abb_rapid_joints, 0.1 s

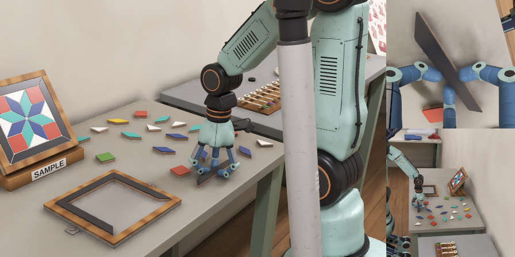R joints 4 -13 141 2 39 -126, 248 -18 1, 1 0 -100, -50 87 0, 23, tips 0 -21 131, 18 10 132, -16 7 132. Torso joints 123. Base. Camera -327 895 597, 53 -75 -40, -80 -59 5
MoveAbsJ [4.4,-13.0,141.4,1.9,39.1,-125.9], vmax, fine, tool0;
g_MoveTo 23.2;
Set_thumb [0.0,-21.2,131.1];
Set_index [17.8,10.0,132.4];
Set_middle [-15.9,6.6,131.5];
Set_torso [123.2];
Set_base [0.0,0.0,0.0];

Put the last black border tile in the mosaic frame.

MoveAbsJ [4.4,-13.5,141.2,1.9,39.8,-125.9], vmax, fine, tool0;
g_MoveTo 8.6;
Set_thumb [0.0,-19.6,130.4];
Set_index [10.9,6.8,128.9];
Set_middle [-11.0,5.8,128.6];
